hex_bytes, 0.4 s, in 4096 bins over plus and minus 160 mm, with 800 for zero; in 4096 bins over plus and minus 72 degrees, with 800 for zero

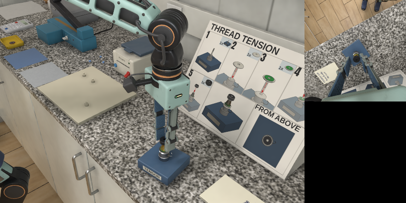R 29 514 572, 0 100 0, -49 0 87, 35. Base. Camera 621, 0 58 82, 100 0 0

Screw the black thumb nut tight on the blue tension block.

7FB8097FD7F87FF2DFBEA800800800
